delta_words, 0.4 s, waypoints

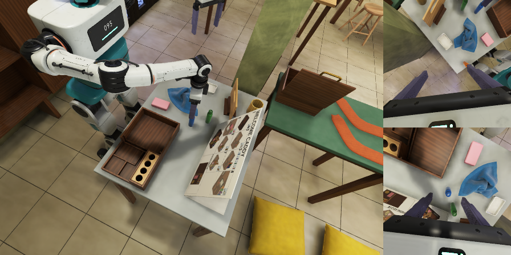R 86 769 569, -1 100 0, 15 0 99, 93. L 129 596 938, 0 100 0, -81 0 -58, 128. Base. Camera 935, 9 86 51, 99 -10 0

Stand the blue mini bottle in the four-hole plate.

R right 4 down 28 away 5 tipaway 0 L right 0
